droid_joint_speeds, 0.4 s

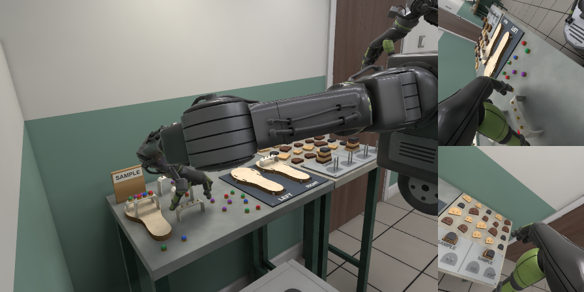R joints 121 68 -78 121 -89 96 -127, 394 -270 351, 0 0 -100, 100 0 0, 96, tips 15 -12 123, 21 106 124, 4 106 125, -13 107 122, -28 104 102. L joints 74 91 -92 88 135 -56 -113, 404 478 48, 37 6 -93, -14 99 0, 96, tips 15 10 124, 24 -103 125, 6 -103 125, -10 -40 66, -21 -39 59. Torso joints 380. Camera -267 688 424, 86 -40 -30, -44 -90 -7

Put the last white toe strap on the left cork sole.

[0.00, 0.00, 0.00, 0.00, 0.00, 0.00, 0.00, 0.00, 0.000, 0.000, 0.000, 0.000, 0.000, 0.000, 0.000, 0.000, 0.000, 0.000, 0.000, 0.000, 0.000, 0.000, 0.000, -0.08, -0.05, -0.06, -0.07, 0.09, 0.08, -0.14, 0.09, 0.000, -0.017, 0.002, 0.000, 0.011, 0.002, 0.000, 0.012, 0.000, 0.000, 0.000, 0.000, 0.000, 0.000, 0.000, 0.000]
